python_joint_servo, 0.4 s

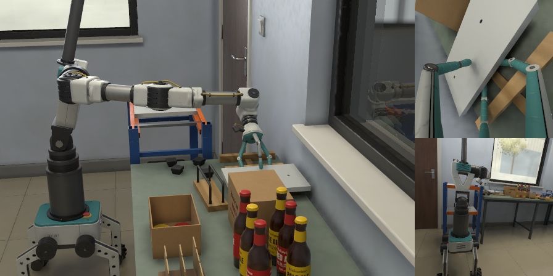R joints 105 30 -98 37 -135 91 96, 801 -552 795, 2 -78 -62, -2 62 -78, 65, tips 0 -39 199, 33 20 200, -33 21 199. Torso joints 170. Base. Camera 390 -2433 1620, 11 93 -34, 99 -12 -1
arm.servo_j([1.834, 0.528, -1.715, 0.640, -2.351, 1.586, 1.678])
arm.gripper.move(0.065)
arm.move_thumb(0.000, -0.039, 0.199)
arm.move_index(0.033, 0.020, 0.200)
arm.move_middle(-0.033, 0.021, 0.199)
torso.move(0.170)
base.move(0.000, 0.000, 0.000)

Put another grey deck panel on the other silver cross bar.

arm.servo_j([1.839, 0.491, -1.788, 0.684, -2.433, 1.643, 1.751])
arm.gripper.move(0.015)
arm.move_thumb(0.000, 0.006, 0.186)
arm.move_index(-0.019, -0.011, 0.178)
arm.move_middle(0.019, -0.011, 0.178)
